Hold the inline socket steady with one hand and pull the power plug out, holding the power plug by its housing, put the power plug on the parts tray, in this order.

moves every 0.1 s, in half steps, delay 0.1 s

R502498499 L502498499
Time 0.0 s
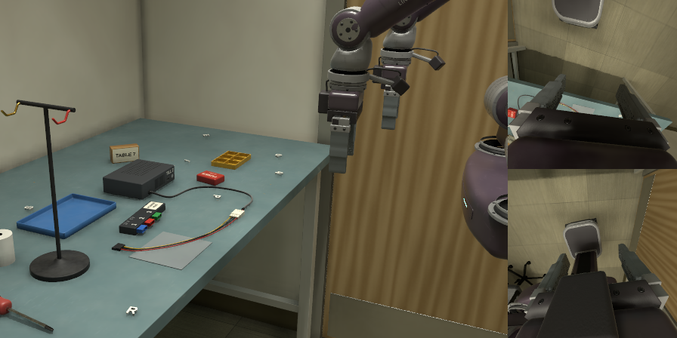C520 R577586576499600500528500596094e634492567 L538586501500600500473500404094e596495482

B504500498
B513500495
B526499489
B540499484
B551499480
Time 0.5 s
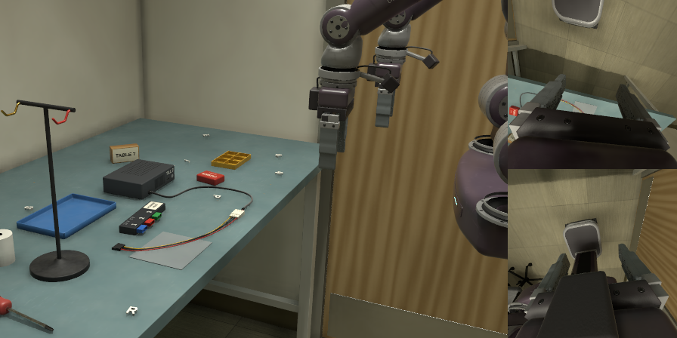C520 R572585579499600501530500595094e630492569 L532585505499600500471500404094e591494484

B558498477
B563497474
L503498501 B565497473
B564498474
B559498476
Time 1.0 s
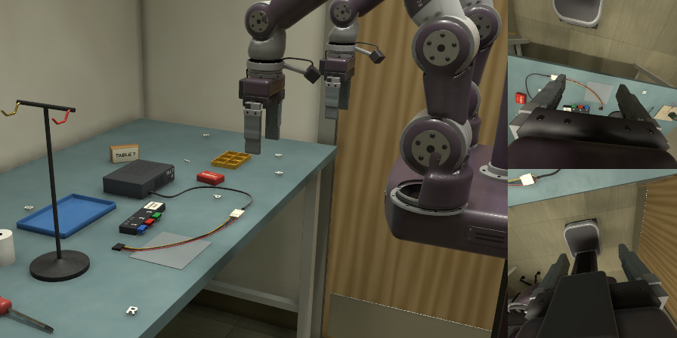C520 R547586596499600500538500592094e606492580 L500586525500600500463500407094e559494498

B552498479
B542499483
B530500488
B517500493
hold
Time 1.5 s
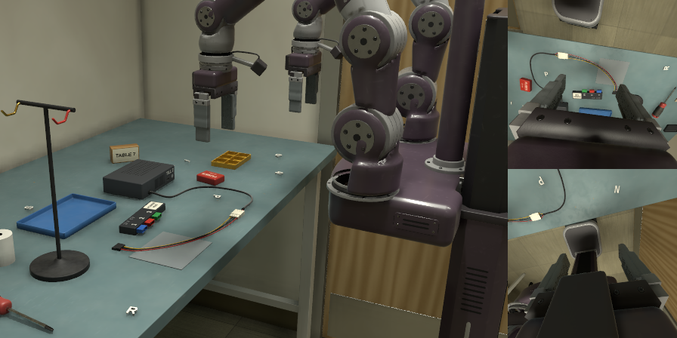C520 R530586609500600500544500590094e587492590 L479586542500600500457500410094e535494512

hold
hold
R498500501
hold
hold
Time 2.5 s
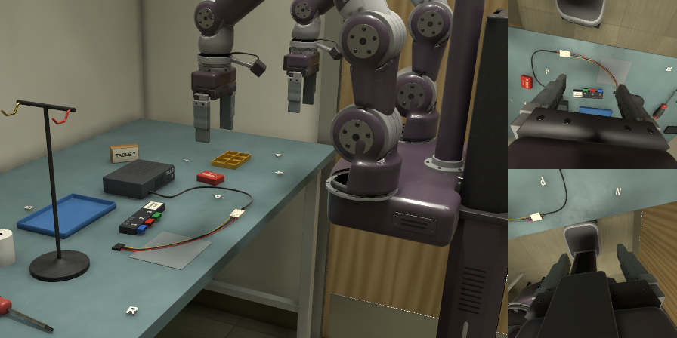C520 R529587608500600500540500592073e585493591 L480587542500600503461503408076e533495513

R463534465498454501500 L508540511524454494500
R460538460498448501500 L510544515526450489500
R458538459499446503500 L511544517526448484500
R459540461497448504500 L511544517525448482500
R459540461496448502500 L513544516523450479500
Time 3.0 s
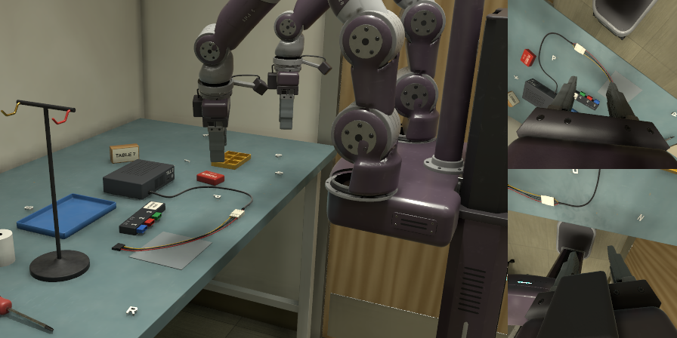C520 R519596599500600500497500600056e573495592 L482598546503597524504524403056e529496513

R461540462496446502500 L513542516521452475500
R461540462497446504500 L511542517519452472500
R461542462497448504500 L512542518518452470500
R461542462497448504500 L513540520518454466500
R464544462497446504500 L513540520517456464500
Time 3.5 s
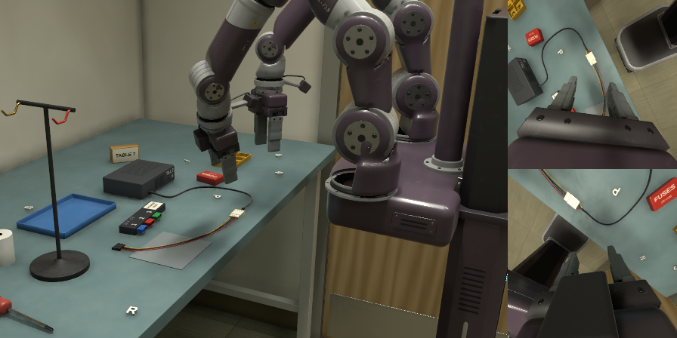C520 R508607589500600498451502587056e558501590 L485610551511589543551532420056e519502514

R464544462498446505500 L513540520514456463500
R467546463498448505500 L513538520513458461500
R470548466497448504500 L514534522512460459500
R475548470497452504500e451530485 L514532522509464461500e471526502
R480544475497456504500e471516493 L511528521508468464500e457540505
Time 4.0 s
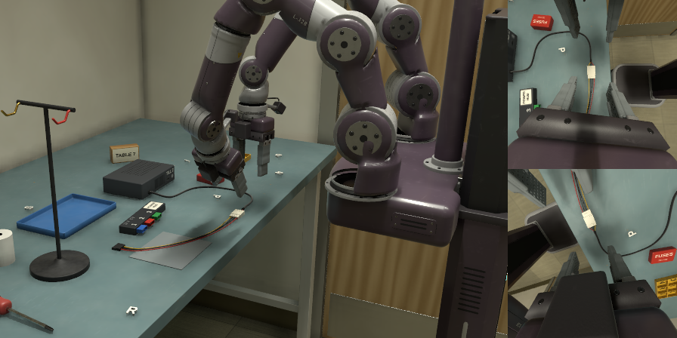C520 R498620580499600496416501555056e545509585 L488621556521578559585515450056e505512515

R488534482499468503500e473526487 L509520518508476473500
R492526489499480503500e482520492 L507514512504484482500
R497514495499490503500e488510495 L506508508502492490500
R501506497e496504497 L505504504
Re499502498
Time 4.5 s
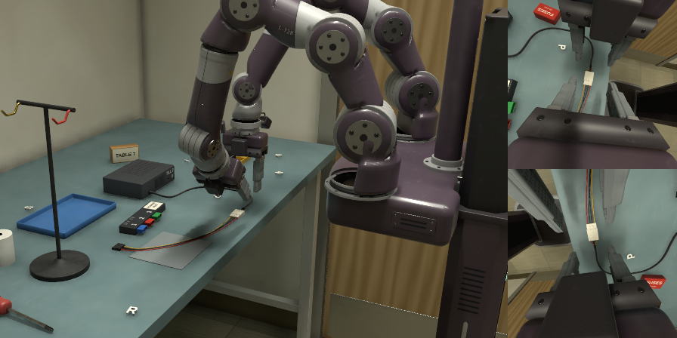C520 R495627576498600495406500535056e538515583 L489625559525571566594499465056e498519516

hold
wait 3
R504496503 L504498503
hold
L503496501
hold
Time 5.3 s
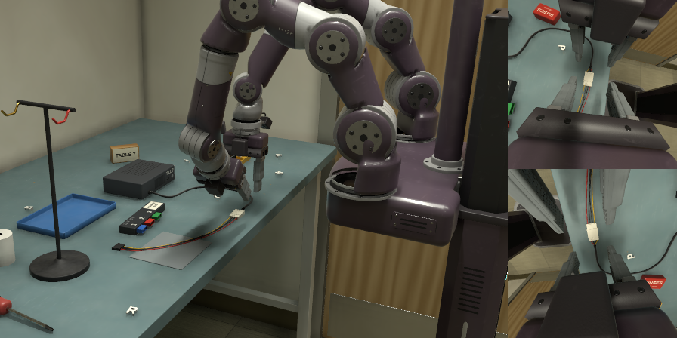C520 R495627576498600495407500536056e538515583 L489625560525571566594500465056e498519516

L502498499
R502502499500500500490 L503502501500500500490
R498520496 L504516512
R495540496500502500500 L502532521501502502500
R494556497 L501544522
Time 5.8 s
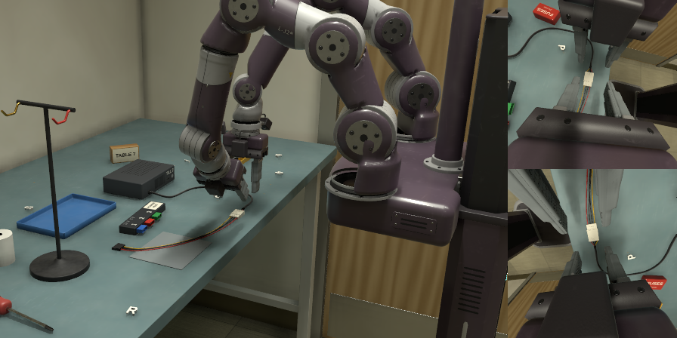C520 R495629576498600495407500536046e537516583 L489627560525571566594500465046e497520517

R495560498500504500500 L500548516500502500500
R499542498 L502538508
R502522499 L504520503
R503508501 L504506500
R503504501 L503502501
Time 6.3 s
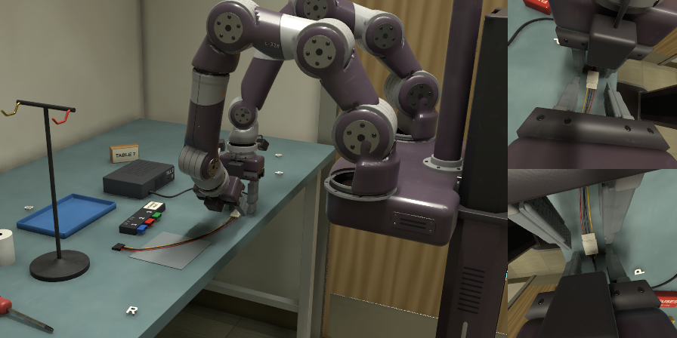C520 R494641575499600495407501538046e530524581 L489637564527570566593500463046e492529521

hold
hold
hold
hold
R503498501501500502464 L506508511
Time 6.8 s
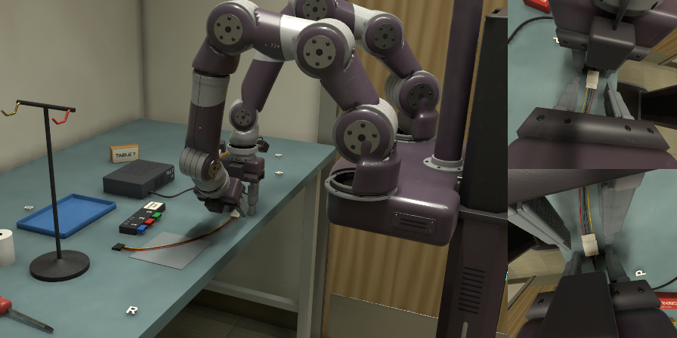C520 R494641575498600495407500538046e530525581 L489637564526571566593500463046e492529521

L510518519
L508518516
L506512508
hold
L503502501
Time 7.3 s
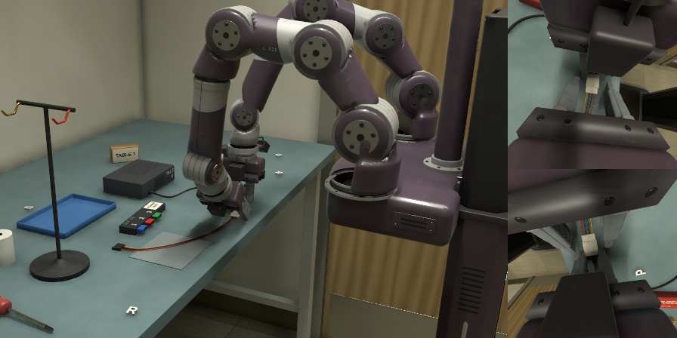C520 R494641575498600496407500538022e530525581 L490641567526571566593500463046e491532524

hold
hold
L503502501500500500464
hold
hold
hold
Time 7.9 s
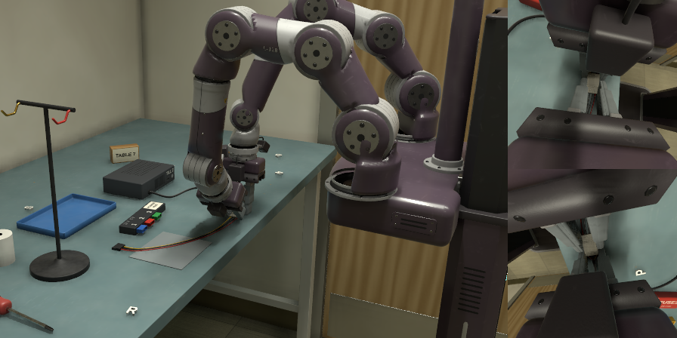C520 R494641575498600496407500538022e530525581 L490641567526570566593500463021e491533524

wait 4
L501502497496500502500
L498500492
L497500486494500501500
L496500484
L496500484495500503500
L495500482
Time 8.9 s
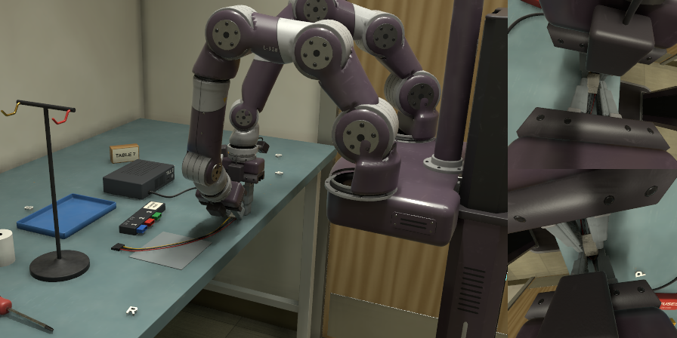C520 R493641574497600495407500538022e530525581 L490641566526571565593500463020e491532523

L495500482
L495500482
L494500480492498502500
L495500478
L495500478496500502500
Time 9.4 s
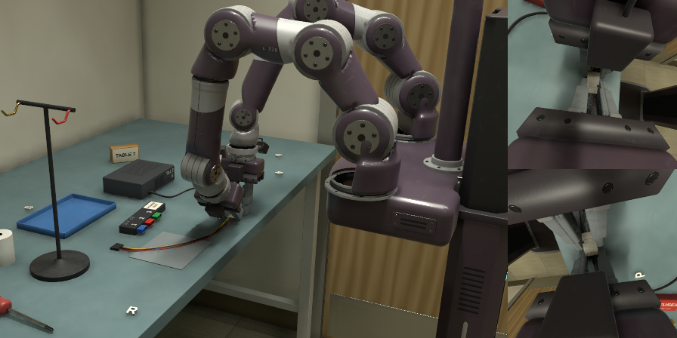C520 R493641574497600494407499538022e530525581 L489641564525571565593500463020e491532522

L497498486
L495498487502500499500
L495496487502500499500
L498496492502500499500
L501498497
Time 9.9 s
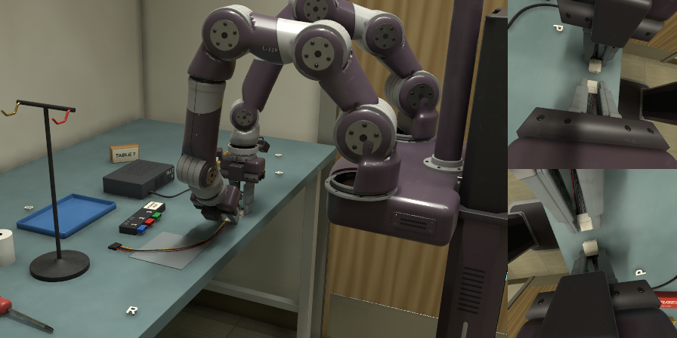C520 R494641575498600496407500538022e530525581 L487640559525572565593500463020e490532518

hold
hold
R503498501500500500538 L500476500
R503496501 L493452499500498500500
R503486501 L473428501500488500500
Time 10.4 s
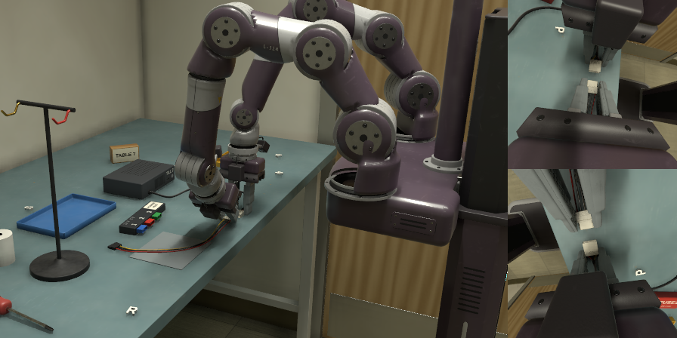C520 R494641575498600496407500538040e530525581 L487637559525572565593500464020e490530518

R504474503 L452416503500478500500
R508456507 L430418505500468500500
R514442513 L415430507502462499500
R522438520 L403444509502458499500
R532444526 L395454511501456502500
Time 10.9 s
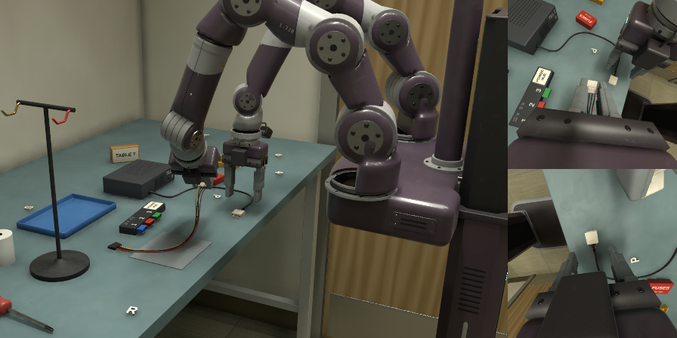C520 R496631577497600496407499538060e535518583 L470618560508571570599500489020e498517514

R538452532 L392464510501456502500
R543458538 L390472511501456502500
R547464541499500498500 L388482510501456502500
R547470541 L386490511501456502500
R542478536 L385498509499456503500
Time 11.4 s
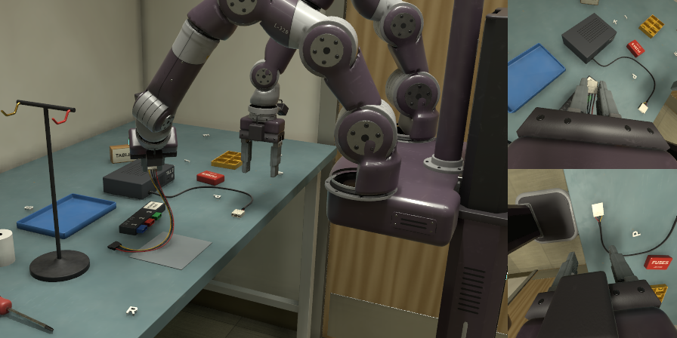C520 R506620586497600495407500538060e547508588 L440611562481571568596499527020e496516514

R534486530 L385504509499456503500
R521492518 L387514508501456502500
L391524508501456502500
L395534506499456503500
L399546506499456503500
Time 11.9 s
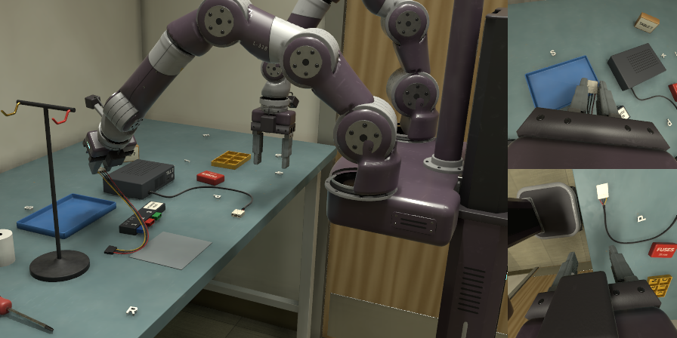C520 R511617591498600495407500538060e553504591 L411615564457571556579499561020e487526519

L412562506499460503500
L429574504499464503500
L454574502499478503500
L478566501
L493548499
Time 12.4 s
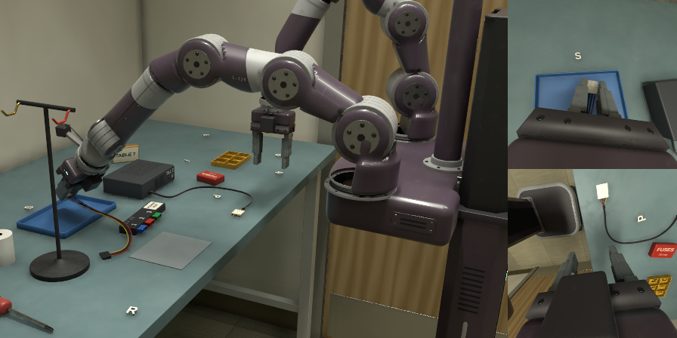C520 R511618591498600495407500538060e553504591 L392632565444571542559500581020e478545526

L500532500
L503522501
L504516500
L504508500
hold
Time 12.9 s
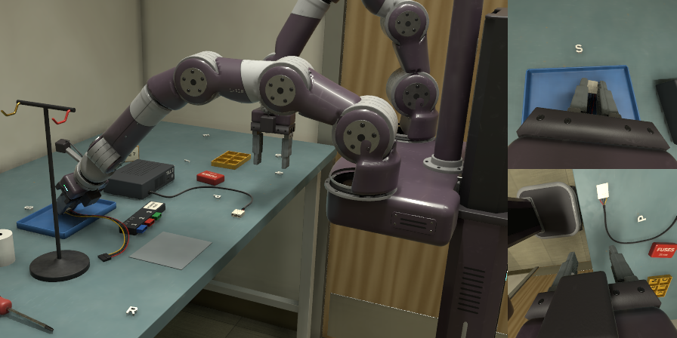C520 R511618591498600495407500538060e553504591 L392640565443571542559500581020e476554527

hold
hold
hold
hold
hold
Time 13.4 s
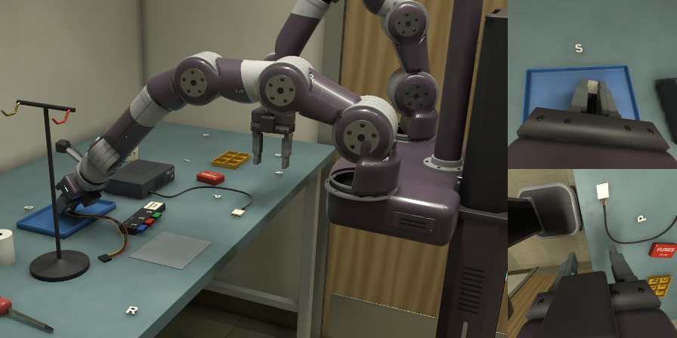C520 R511618591498600495407500538060e553504591 L392640565443571541559500581020e476554527

hold
L503502501
hold
L503504501
hold
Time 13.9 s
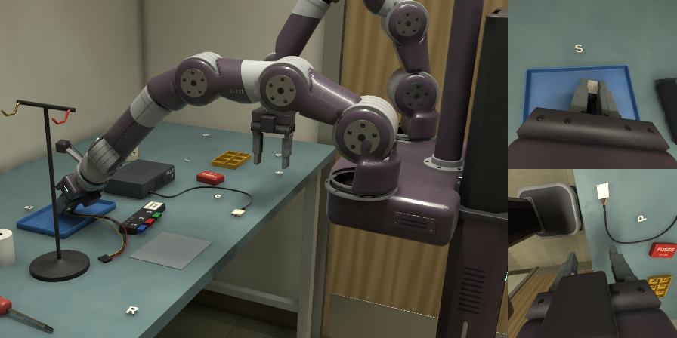C520 R512617591498600495407500538060e553504591 L391640565443571541559500581020e476554527

hold
hold
hold
L504500498502500499516
L504496498
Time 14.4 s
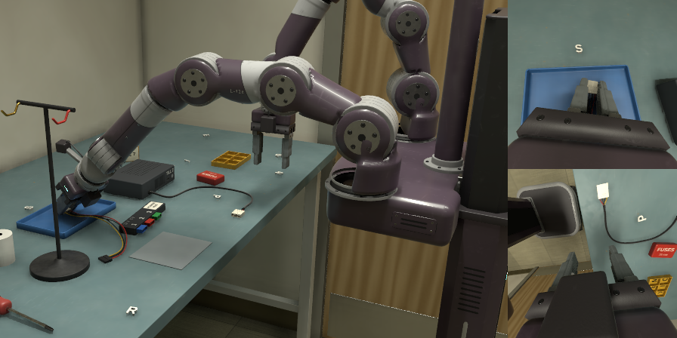C520 R512618591498600495407500538060e552504591 L391640565443571542559500581021e476554527

L504488498
L508476498
L512458493
L518446491
L524434485
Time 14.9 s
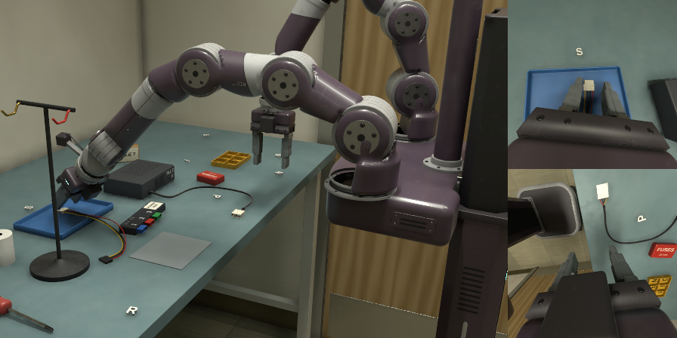C520 R511618591498600495407500538060e553504591 L393634564443571542559500581036e477550526

L530430480
L539432475
L540438474
L539450475
L532462479
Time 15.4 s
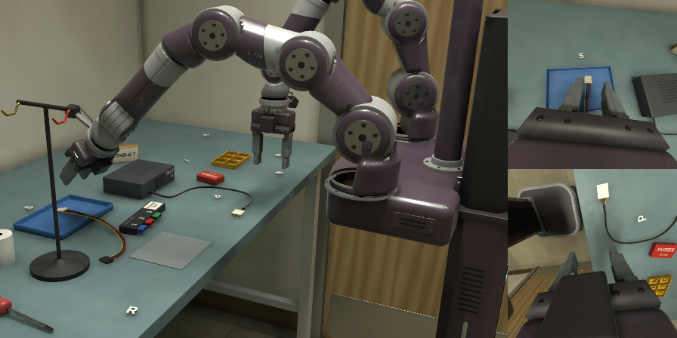C520 R512618591498600495407500538060e553504591 L401617558443570542559500581036e485532522

L518478488
L508492498
hold
hold
hold
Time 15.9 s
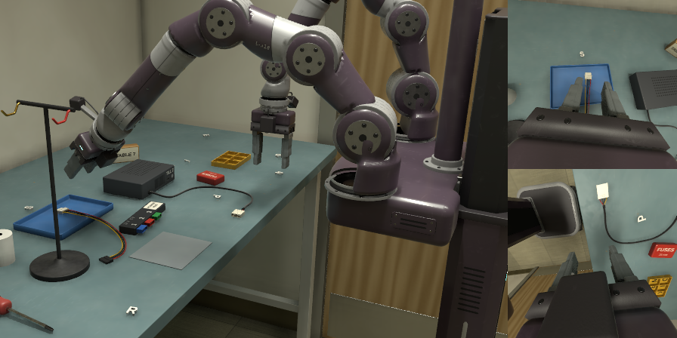C520 R511618591498600495407500538060e552504591 L404614556443571542559499581036e488527520

hold
hold
hold
hold
hold
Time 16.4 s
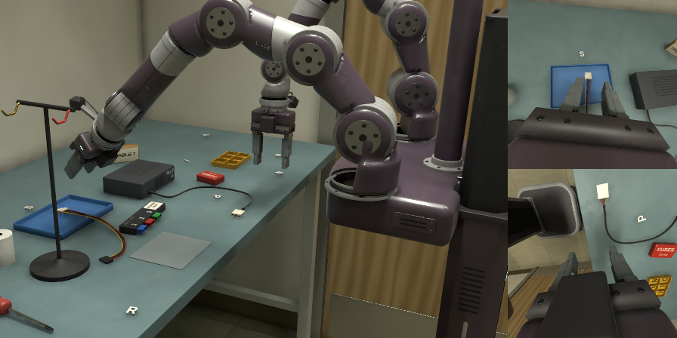C520 R511618591498600495407500538060e553504591 L404614556443571542559499581036e488527520

hold
hold
hold
hold
hold
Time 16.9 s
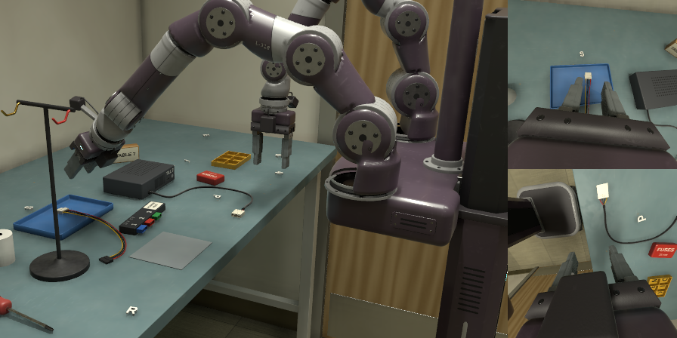C520 R511618591498600495407500538060e553504591 L404614556443571542559499581036e488527520

done
